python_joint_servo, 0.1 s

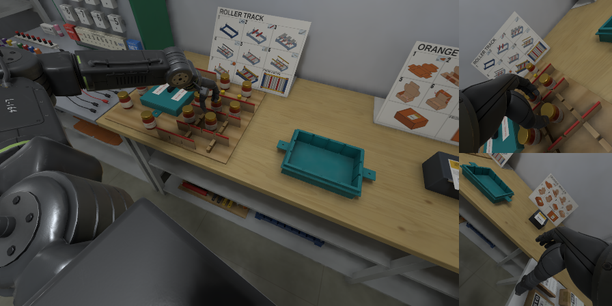R joints 46 121 -54 127 109 -37 -6, 356 -422 243, 0 0 -100, 97 25 0, 81, tips 13 -10 103, 18 89 104, 3 90 105, -11 90 102, -24 88 86. L joints 111 82 -124 106 65 -44 40, 513 422 149, 2 0 -100, -100 -8 -2, 43, tips 13 -12 104, 20 -67 105, 5 -68 105, -8 -34 55, -18 -33 50. Torso joints 722. Base. Head 36 52. Camera 112 44 585, 49 36 -79, 59 -81 0
right.servo_j([0.805, 2.118, -0.949, 2.223, 1.898, -0.654, -0.106])
right.gripper.move(0.081)
right.move_thumb(0.013, -0.010, 0.103)
right.move_index(0.018, 0.089, 0.104)
right.move_middle(0.003, 0.090, 0.105)
right.move_ring(-0.011, 0.090, 0.102)
right.move_little(-0.024, 0.088, 0.086)
left.servo_j([1.940, 1.430, -2.163, 1.843, 1.143, -0.770, 0.691])
left.gripper.move(0.043)
left.move_thumb(0.013, -0.012, 0.104)
left.move_index(0.020, -0.067, 0.105)
left.move_middle(0.005, -0.068, 0.105)
left.move_ring(-0.008, -0.034, 0.055)
left.move_little(-0.018, -0.033, 0.050)
torso.move(0.722)
base.move(0.000, 0.000, 0.000)
head.move(0.632, 0.909)

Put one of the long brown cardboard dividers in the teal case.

right.servo_j([0.806, 2.119, -0.949, 2.224, 1.899, -0.654, -0.107])
left.servo_j([1.874, 1.318, -2.166, 1.730, 1.086, -0.701, 0.812])
left.gripper.move(0.036)
left.move_thumb(0.013, -0.016, 0.104)
left.move_index(0.020, -0.062, 0.105)
left.move_middle(0.005, -0.063, 0.105)
left.move_ring(-0.008, -0.034, 0.056)
left.move_little(-0.018, -0.032, 0.050)
